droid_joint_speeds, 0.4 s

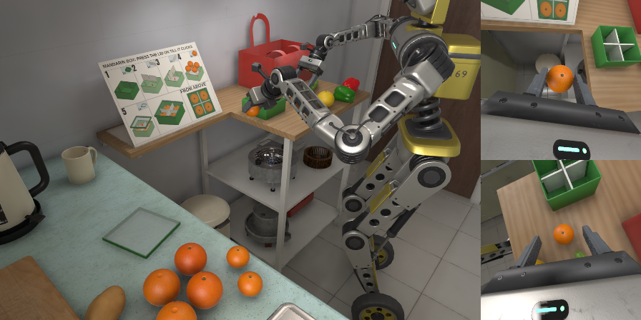R joints 50 80 -63 122 -92 45 -15, 416 -237 127, 39 50 -78, 79 -62 0, 80. L joints 43 38 -37 105 -123 69 0, 544 130 160, 53 -47 -70, -67 -74 -2, 50. Torso joints 412. Base. Camera 309 1245 632, 21 -83 -51, -97 -24 0

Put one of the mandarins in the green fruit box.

[0.00, 0.00, 0.00, 0.00, 0.00, 0.00, 0.00, 0.27, 0.38, -0.64, -0.36, -0.49, 0.11, 0.06, -0.36, 0.59, 0.000, 0.000, 0.000, 0.000]
